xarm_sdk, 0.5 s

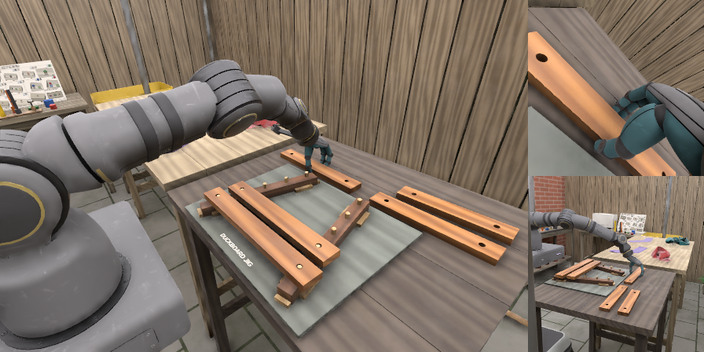R 679 158 15, 0 0 -100, 100 -2 0, 40, tips 12 13 104, 18 65 105, 3 66 105. Base. Camera 132 -360 419, 49 71 -50, 80 -59 -6
arm.set_servo_cartesian([678.8, 157.7, 14.6, -179.9, 0.0, 89.0])
arm.set_gripper_position(423)
arm.move_thumb(12.4, 13.1, 104.4)
arm.move_index(17.6, 65.5, 105.2)
arm.move_middle(3.3, 66.1, 105.2)
base.move(0.0, 0.0, 0.0)

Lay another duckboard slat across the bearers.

arm.set_servo_cartesian([664.2, 147.9, 80.2, -179.9, 0.0, 89.0])
arm.set_gripper_position(265)
arm.move_thumb(12.8, 23.9, 102.4)
arm.move_index(17.6, 57.5, 104.2)
arm.move_middle(3.3, 61.1, 104.2)
base.move(-0.2, 0.1, 0.0)
